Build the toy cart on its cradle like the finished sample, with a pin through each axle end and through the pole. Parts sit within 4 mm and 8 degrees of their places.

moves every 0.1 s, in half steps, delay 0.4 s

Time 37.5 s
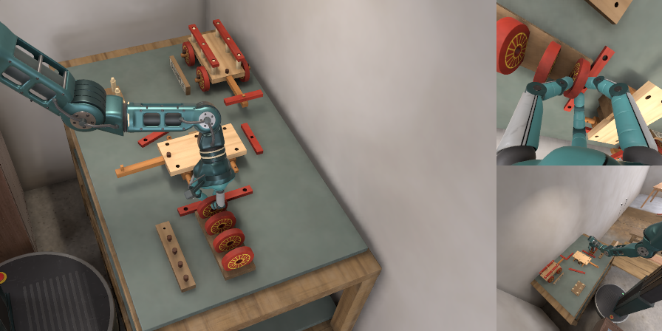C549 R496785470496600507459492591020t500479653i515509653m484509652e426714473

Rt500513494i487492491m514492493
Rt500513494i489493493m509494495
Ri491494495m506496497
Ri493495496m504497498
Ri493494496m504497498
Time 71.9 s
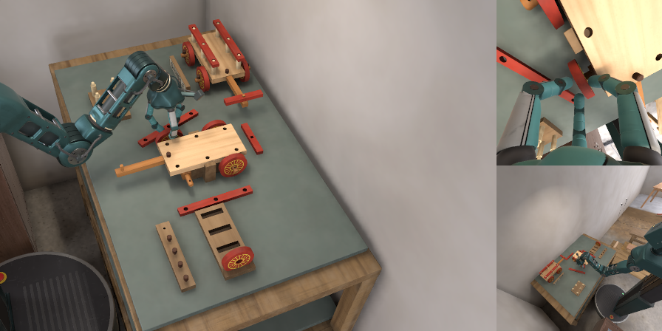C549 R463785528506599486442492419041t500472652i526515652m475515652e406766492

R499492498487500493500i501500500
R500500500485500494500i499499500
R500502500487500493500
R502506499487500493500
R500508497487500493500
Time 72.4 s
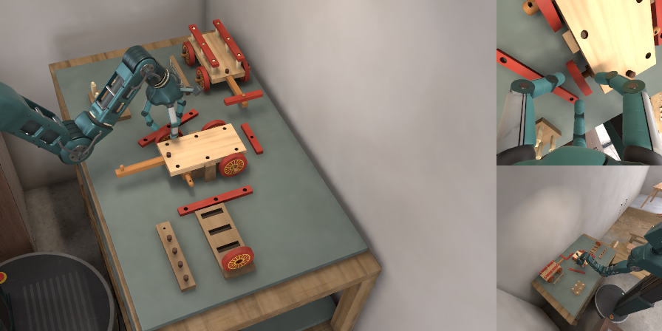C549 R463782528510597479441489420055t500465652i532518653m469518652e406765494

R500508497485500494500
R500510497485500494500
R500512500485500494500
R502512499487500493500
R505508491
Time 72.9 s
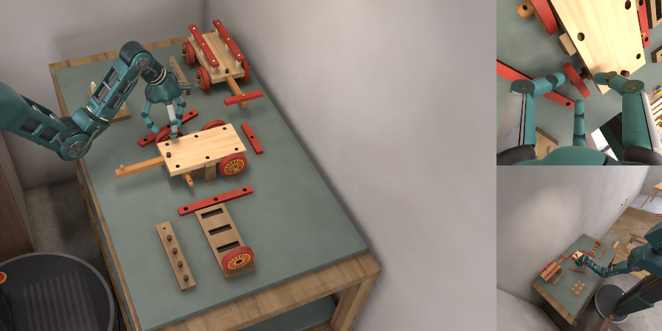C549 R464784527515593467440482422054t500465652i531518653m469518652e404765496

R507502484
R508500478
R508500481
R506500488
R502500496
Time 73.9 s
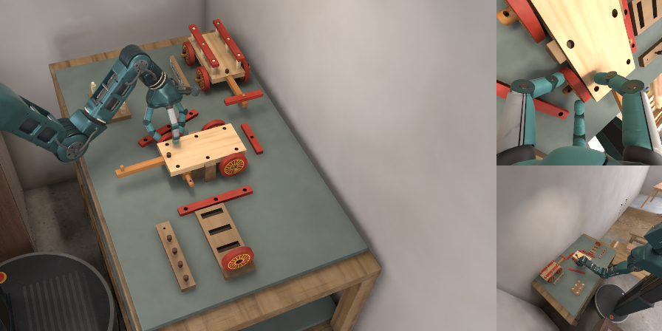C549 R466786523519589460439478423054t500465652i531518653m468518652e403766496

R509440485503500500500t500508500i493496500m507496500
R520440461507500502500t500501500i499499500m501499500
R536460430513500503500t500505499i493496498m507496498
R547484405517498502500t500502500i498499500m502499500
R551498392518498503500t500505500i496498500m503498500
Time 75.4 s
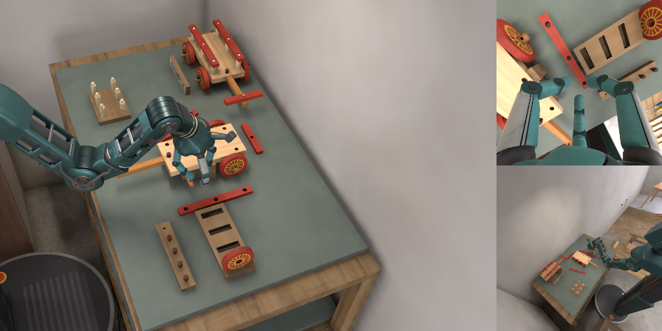C549 R490774473515598488442499419031t500475652i520512652m479512652e422761466

R551500395518498501500
R551500395518500501500
R548502400517500502500
R535512426511500501500
R519522457507500499500
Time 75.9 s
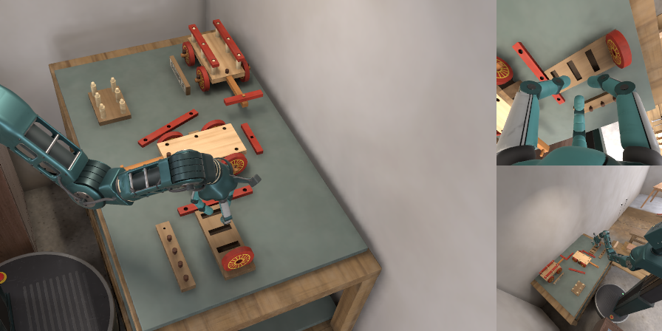C549 R504774447513599505443512419033t500475652i521512652m478512652e430751447

R507520484503500500500
hold
R501500502
hold
R500502500
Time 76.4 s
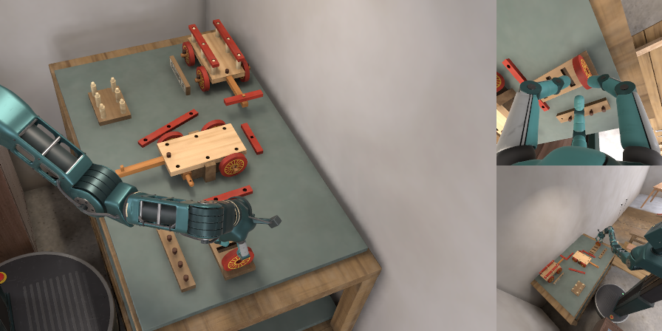C549 R511777431512598515443519420033t500475652i521512652m478512652e436738436

R500516503500498500500
R499530506502498499500t500502500i499499500m501499500
R498538504t500504500i497498500m503498500
R498536501t500504500
R500522500t500504500i497498500m503498500
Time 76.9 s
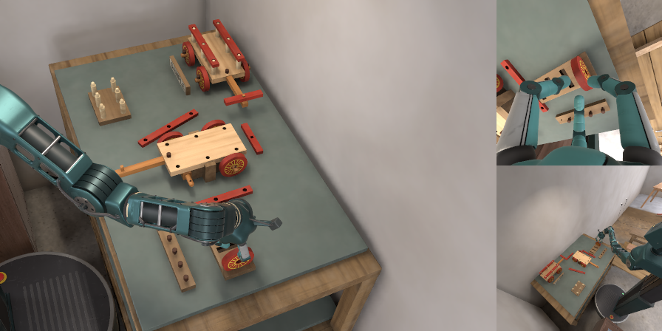C549 R512778431512598514443519420033t500475652i521512652m478512652e436738436

Rt500504500i497498500m503498500
Rt500504500i497498500m503498500
Rt500499500i501500500m504498500
Rt500499500m504498500
Rm504498500
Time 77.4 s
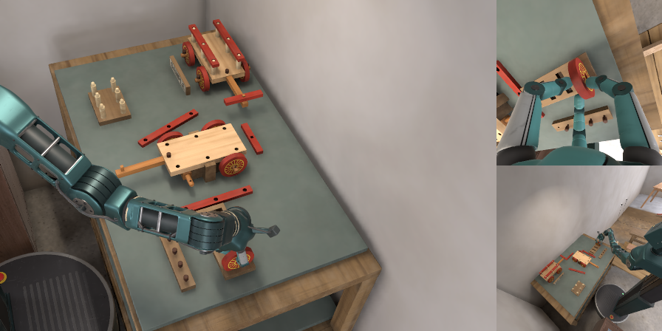C549 R511785431512598515444520420024t500480652i518510652m482510652e435740436

Rt500502499i497498499m502499499
Rt500506497i491495496m506496496
Rt500510496i487492494m511494494
Rt500509496i486492493m512493493
Rm510494494
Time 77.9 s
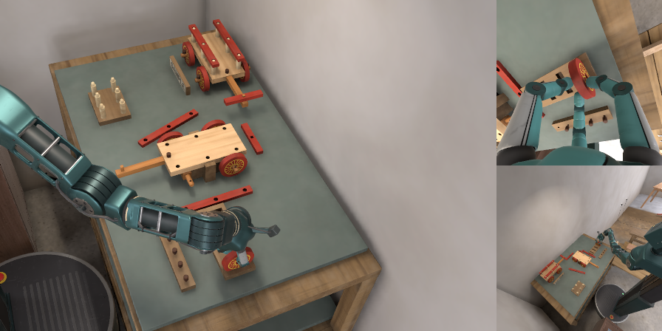C549 R511785431512598515444520420021t500481652i519511652m486508653e435740436

hold
hold
R498500501
R498496501
R498480501
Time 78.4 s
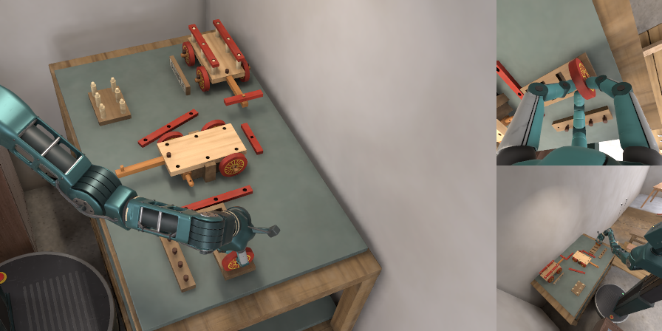C549 R512785431513598515443519420013t500487649i518510652m490506650e435740436

R497462505
R487458526500500503500
R475466551498500504500
R462482574497498505500
R455494588496498508500
R452502593498500510500m507496496
R450504594498500510500
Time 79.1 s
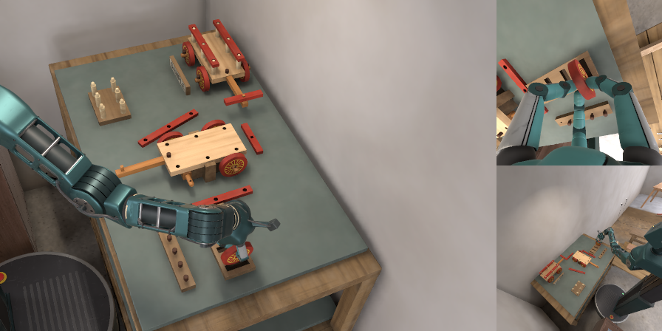C549 R510779435511598515443519420013t500488649i518510652m490506649e434743439

R450504594496498508500
R453504595496498508500
R453502595498500510500
R452504593498500510500
R457512584496498508500
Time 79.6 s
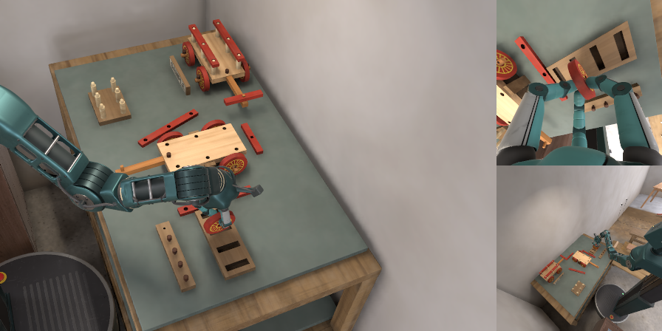C549 R498777457505599512443512419012t500488649i518510652m490506649e428755452

R464522570498498507500
R478530543
R489532519
R497522505
R500508500
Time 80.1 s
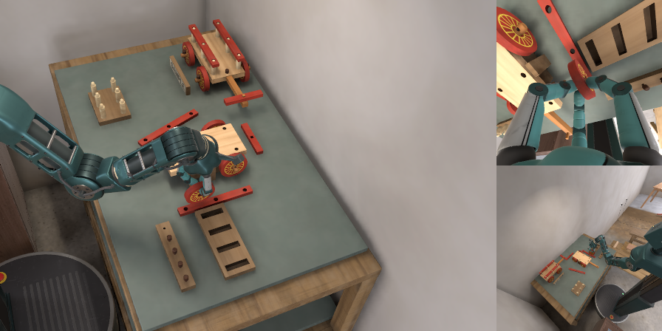C549 R486779480498600508443506418012t500488649i518510652m490506649e422761464

hold
hold
R500500500497500500500
R498500501494502499500
R500500503493502498500
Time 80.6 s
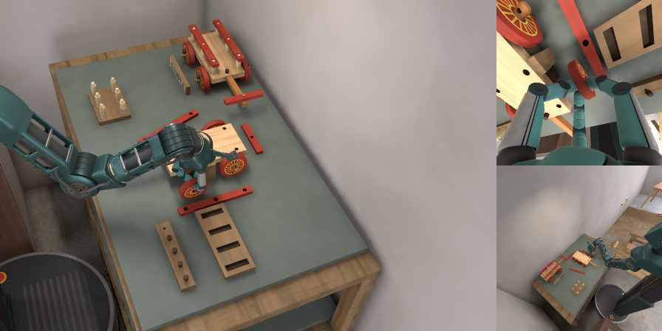C549 R483785484497600508443505418012t500488649i518510652m490506649e419763466

R500502503493502498500
R498502504495500497500
R498500504495500497500
R500500503492502496500
R500500503492502496500
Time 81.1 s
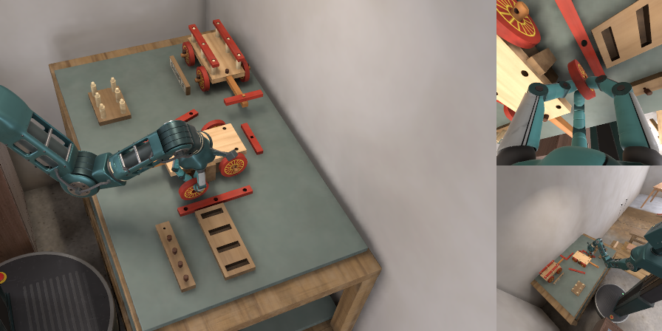C549 R483785484498600504442502418012t500488649i518510652m490506649e419763467

R498500504493502498500
R500500503493500498500
R500502503493500498500
hold
R498500504499502498500
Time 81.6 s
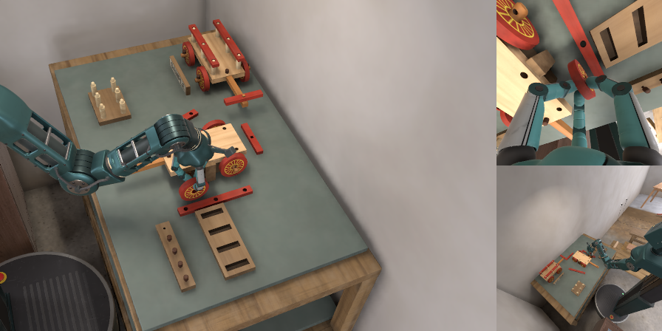C549 R483785485501600498441499419012t500488649i518510652m490506649e417764469

R498500504
R494500512
R491500518
R489500522
R491500520
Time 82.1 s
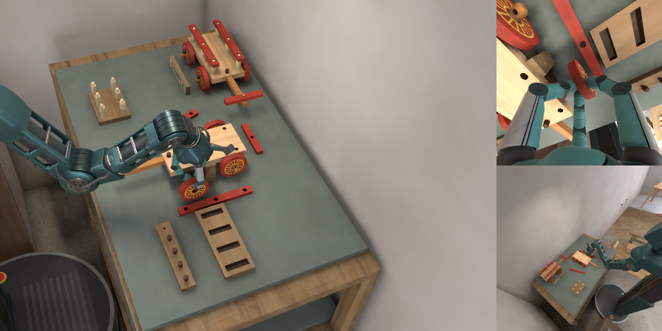C549 R483785485502600495441497420012t500488649i518510652m490506649e417764470

R494500515
hold
hold
hold
Rt500501499i488493494m504498497
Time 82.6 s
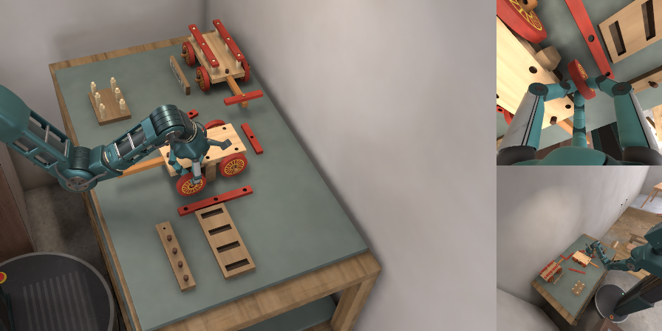C549 R481786490502600495441497420012t500488649i518510652m491505649e415765472

R500500500500500497500t500491502i497499498m494503501
Rt500481503i508505500m483510503
Rt500479503i512507500m480512503
Rt500485501i513507500m483510502
R500498500501500502500i507504500
R498490501507500505500m492504501
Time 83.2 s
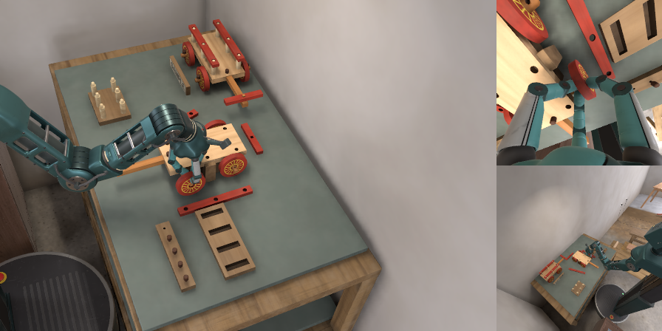C549 R481785490503600495441498420018t500483650i519511652m488507649e415766472

R498480504512500508500t500497501m493504501
R498480504518498509500m495503501
R498490501522498511500i499500500m499501500
R499498498524500511500t500504499i495497499m506496499
R499500498524500511500t500508498i491495498m511493497
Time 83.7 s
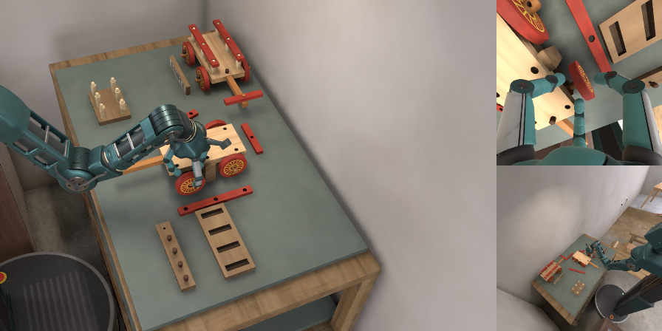C549 R481784489502600498441499420053t500465652i531518652m470518652e417764471

R500500500524500511500t500501500i501501500m501500500
R500502500524500511500t500497501i504502501
R500506500523500510500
R499508498523500510500m498501501
R499508498523500510500
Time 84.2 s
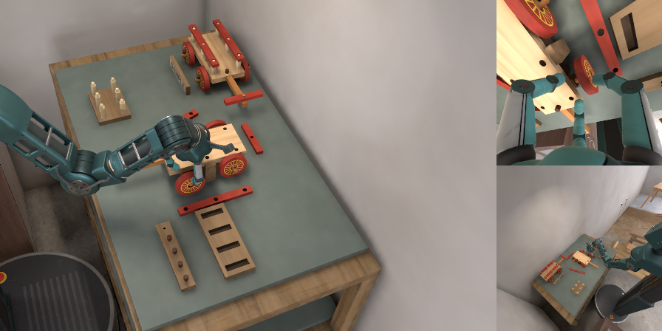C549 R480782490492598517441509420043t500469651i525515651m474515651e419763466

R498508501523498510500
R496506508515498506500
R491504518505500503500
R489502522
R489502524
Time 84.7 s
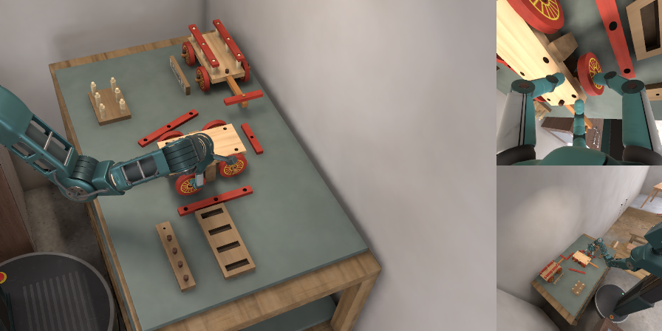C549 R480783491483591537440520423053t500465652i530517652m469518652e419763461

R491504520i495497500
Ri492495500
R493506513i489493500
Ri487492499
R493506511i485491499
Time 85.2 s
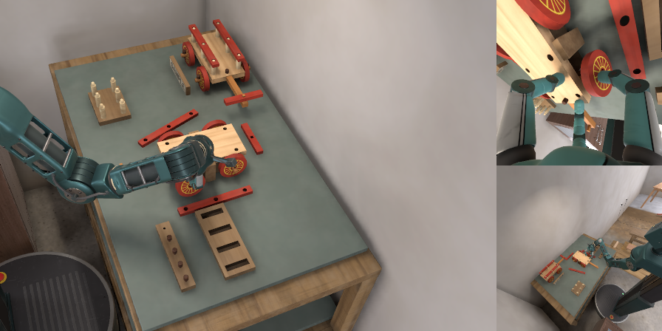C549 R479783494482590540439522424059t500465652i538522652m469518653e419763462

R497504505i483490498
R499502498t500503500i494497499m503499500
R502500493t500508500i499499499m507496500
R505496483t500512500i501500499m510494500
R511492468507500502500t500500499i496498499m501499499
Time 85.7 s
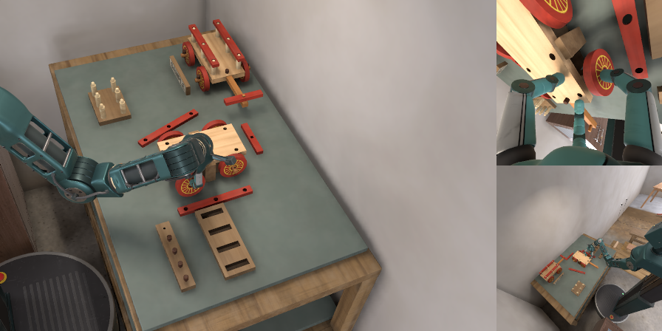C549 R479783494483590540439522424060t500465652i538522653m469518653e419763462

R518488455508502504500t500504498i488493498m506496497
R523490446511502504500t500506497i485491497m508495496
R523494443511502504500t500503501i499499501m502499501
R518512455508500504500t500501502i500500502m500500503
R508530475504500502500t500500502i497498502m499500503
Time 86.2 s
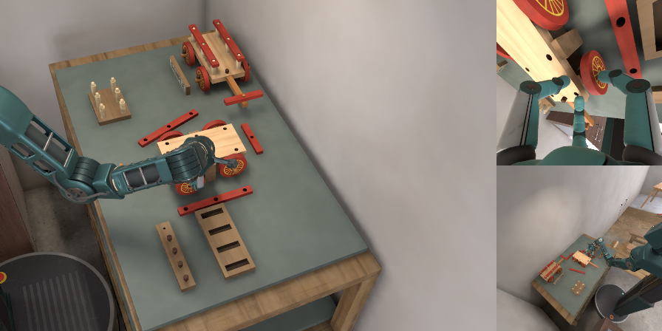C549 R480782489481588543439524424047t500472652i535520652m476514652e421761459

R502544493t500501500i498499500m501500500
R498546501t500506498i493496497m507496497
R498544504t500501500i497498500m501500500
R498540504i497498501
R501524502i498499501
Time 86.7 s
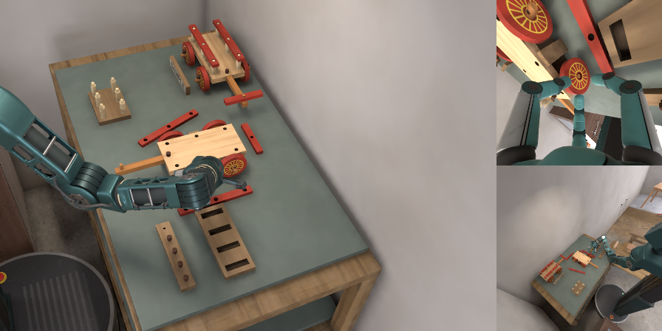C549 R485785479478585549438527426034t500477653i526515653m480512653e424758453

Ri497498500
hold
hold
R497500503
R495500507
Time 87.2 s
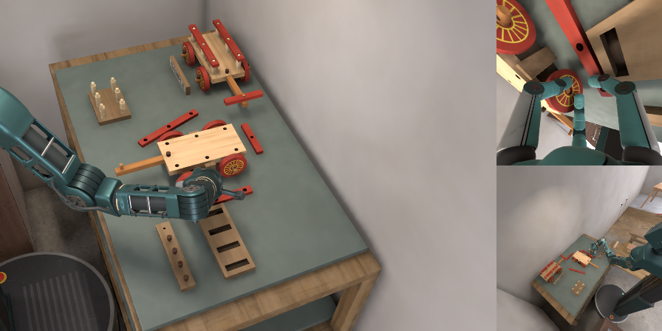C549 R485794479479585549438527426028t500478652i521512653m481511653e422759454

R495500509
R495498509
R494500512
R494500512
R494500512
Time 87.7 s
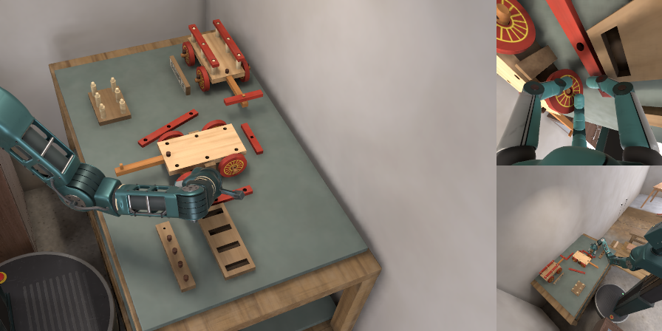C549 R484794480479585549438527426027t500478652i519511652m481511653e422760454

R496498511
R494500512
R494500512
R496500511
R498500510
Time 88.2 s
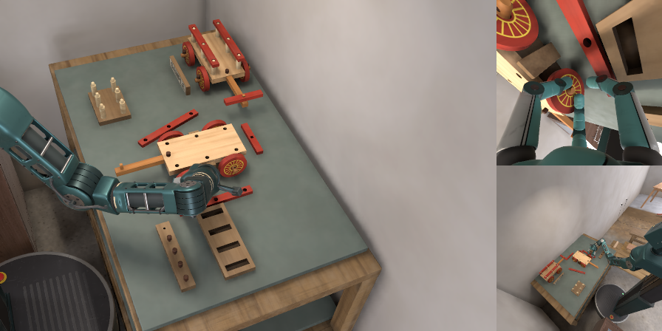C549 R483794483479585549438527426027t500478652i519511652m481511653e420761456

hold
hold
R502486493
R506468482
R508448478
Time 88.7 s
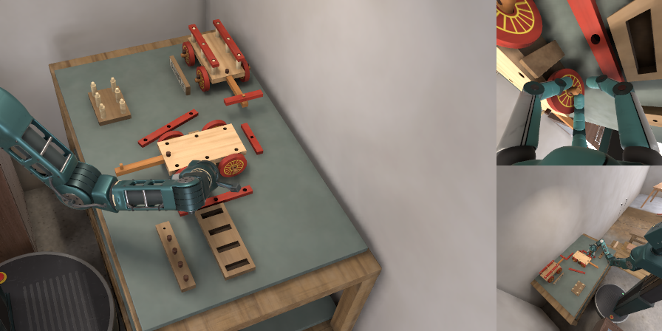C549 R482794485479585549438527426026t500479652i519511652m481511653e419762457

R506444475498500501500t500502500i498499500m502499500
R505460455488504502500t500502499i497498499m504498498
R503484431477508503500t500506498i492496497m508495497
R504498412468510502500t500501500i499500500m501499500
R502502406465512505500t500503499i496498498m504498498
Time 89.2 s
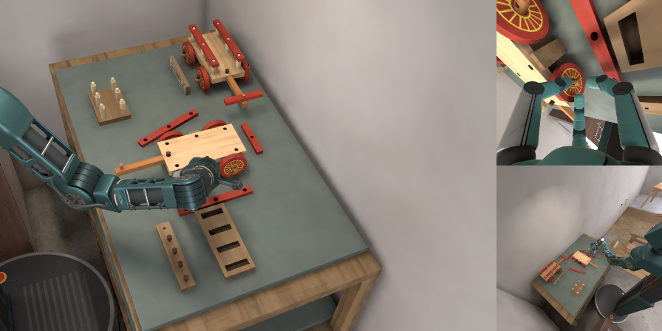C549 R483785482479585548438526426026t500479652i519511652m482511653e422760455

R502506403464512503500t500498502i502501502m497502502
R503506405464512503500t500499501
R503506405464510503500
R502504406465510505500
R500506405465512505500
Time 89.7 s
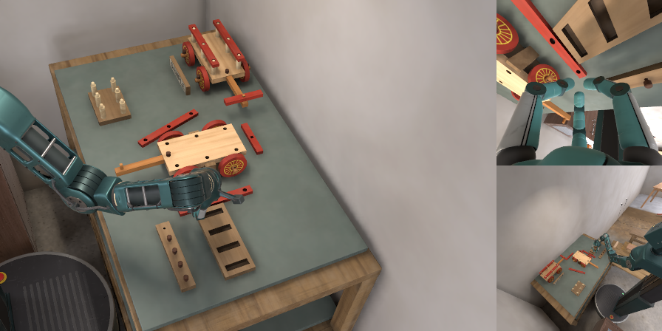C549 R484784460480594527431506428016t500482651i514508651m487508651e425756449

R503506405464512503500
R503506408464510503500
R502508413467510504500
R503516436476508502500
R501522463486504501500
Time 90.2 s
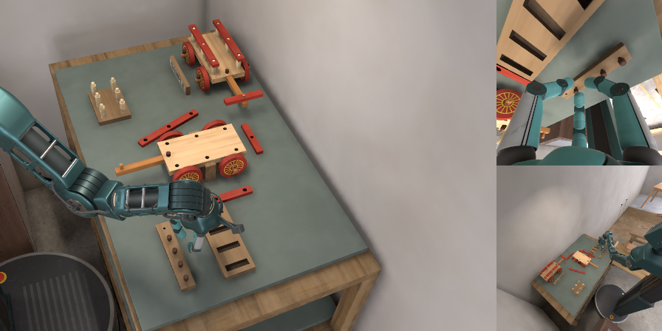C549 R484785435478598500424483437020t500481652i516509653m484509653e427753445

R500518484
R499508496497500500500
hold
hold
R501512502
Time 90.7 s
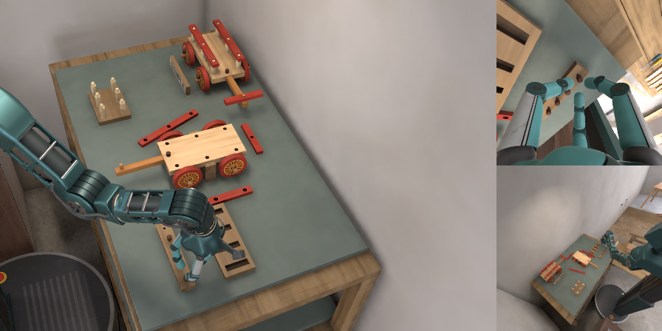C549 R485789420475596484421471446020t500481652i516509653m484509653e428752443

R501524502
R500532503
R498528501
R498518501
hold
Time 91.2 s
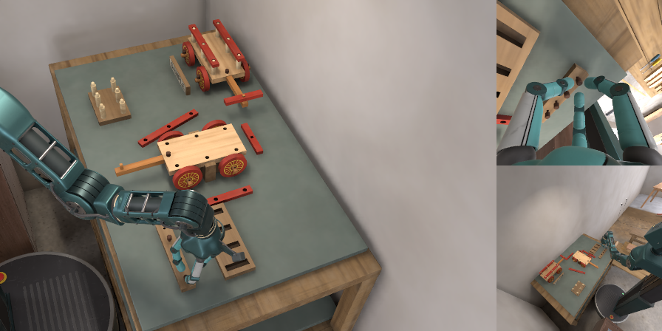C549 R485792420476596484421471446020t500481652i516509653m484509653e427753443

hold
R500500500t500503500i497498500m503498500
Rt500505500i495497500m505497500
Rt500505500
Rt500502500i497498499m503498499
Rt500502498i496497497m504497497
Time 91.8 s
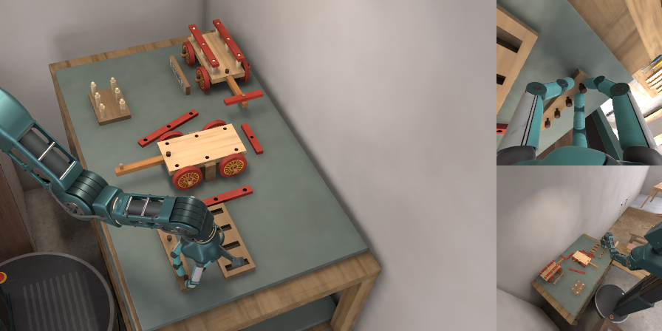C549 R485796420476596484421471446019t500482652i516509653m484509653e426754444

hold
Rt500501499
hold
hold
hold
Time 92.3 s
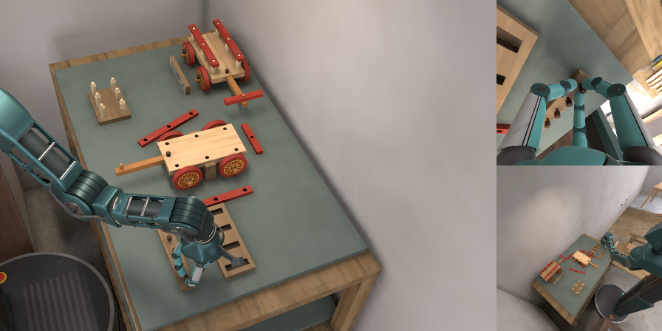C549 R485796420476596484421471446010t500487651i512507652m488507652e426754444

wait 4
R500480500
R504460505500498500500
R521450529500488500500
R536458558498478501500
R549470584497470503500
R552480597497466503500
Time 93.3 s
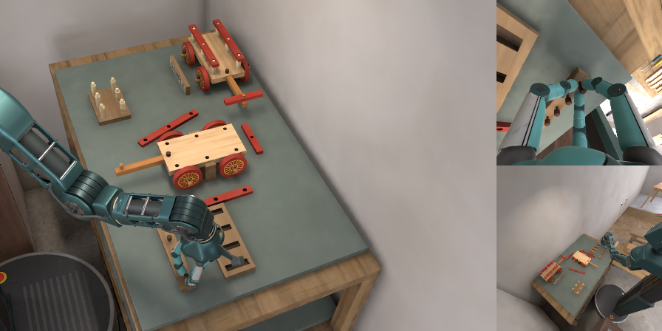C549 R485792420476596484421471446010t500487651i512507652m488507652e427753444

R550482604498464501500
R543482604498464501500
R537482606498464501500
R533482607498464501500
R528482608498464501500
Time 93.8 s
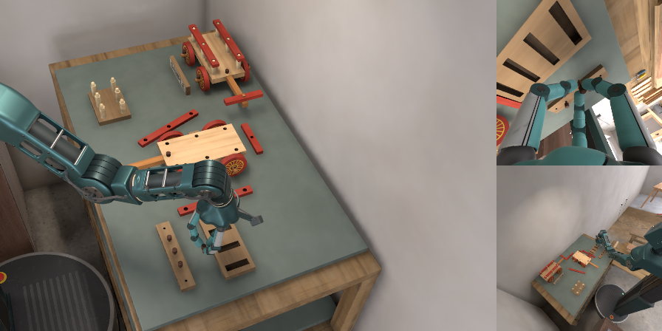C549 R496784440480595476438468428010t500487651i512507652m488507652e436746454

R522482610498466501500
R516480613500466500500
R512480614500466500500
R505480611498466501500
R499480611498466501500
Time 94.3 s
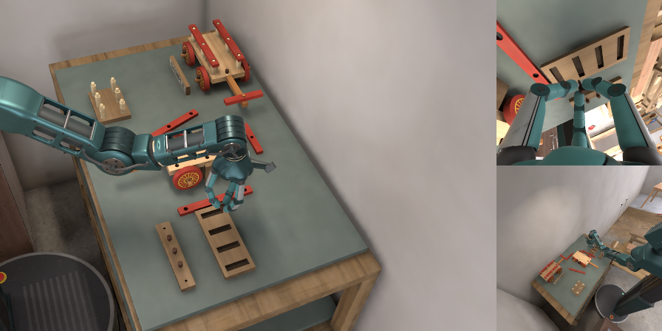C549 R504780468487594469464466413010t500488651i512507652m488507652e442739469

R494482613498468501500
R491482613500468500500
R485480612500468500500
R478478610498466501500
R473478609498466501500
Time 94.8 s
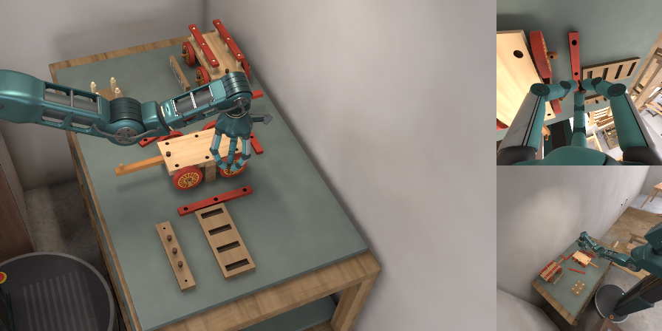C549 R506775497496593465492464407010t500487651i512507652m488507652e444731485

R469480608500468503500
R463490607501468502500
R461502601500470500500
R464536583500474500500
R474564557500482500500
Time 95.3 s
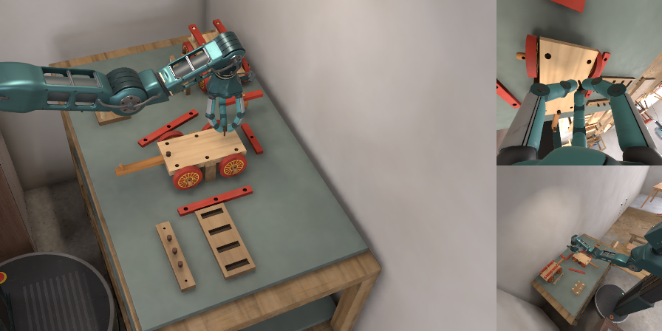C549 R500770525506593464519463409010t500487651i512507652m488507652e442723502

R485574530500490500500
R496558511
R501532502
hold
hold
